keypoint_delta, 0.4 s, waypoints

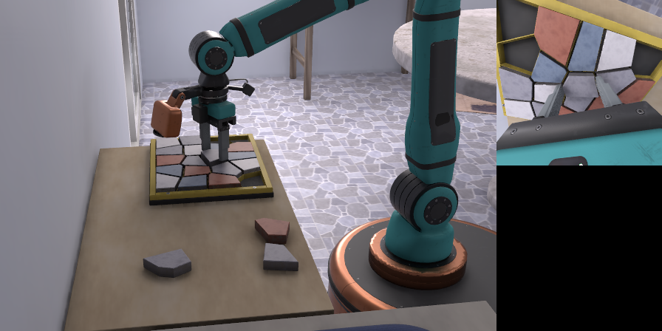R -81 573 1353, 0 100 0, 59 0 -80, 61. Camera 1423, 0 41 91, 100 1 0

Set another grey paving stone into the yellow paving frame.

R499506500503500496498500504
